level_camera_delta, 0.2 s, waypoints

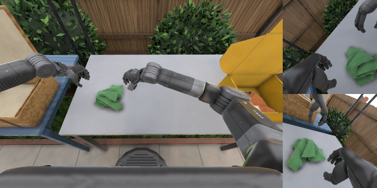R -66 508 412, -14 99 9, -70 -16 69, 35, tips 15 22 124, 21 72 125, 4 72 125, -13 73 121, -27 75 109. L -322 479 415, 0 100 0, -34 0 -94, 42, tips 15 -18 124, 21 -75 126, 4 -75 125, -12 -75 122, -27 -77 110. Base. Head 0 54. Camera 631, 0 82 57, 100 0 0

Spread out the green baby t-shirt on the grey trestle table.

R494505499504490505499t500500500m500500500r500500500l500500500 L500500500500500500501t500500500i500500500m500500500r500500500l500500500 B500500500 E500499
